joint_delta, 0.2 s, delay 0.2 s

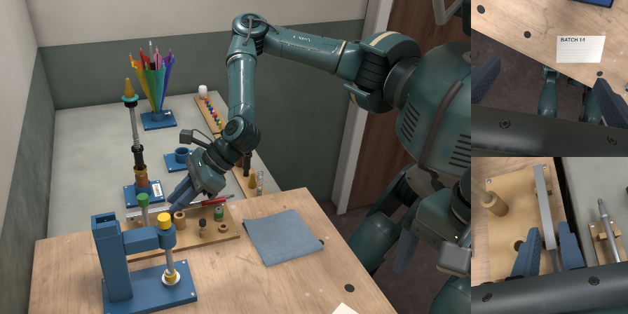R joints 107 54 -124 114 -139 63 -85, 551 -291 848, 68 -20 -70, -28 -96 1, 22. L joints 126 46 -107 98 -64 97 -130, 443 224 1030, 0 0 -100, 0 -100 0, 110. Torso joints 287. Base. Camera 824 343 1440, -46 -68 -57, -83 55 1

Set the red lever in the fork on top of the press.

R489497498492490491503500 B500500500
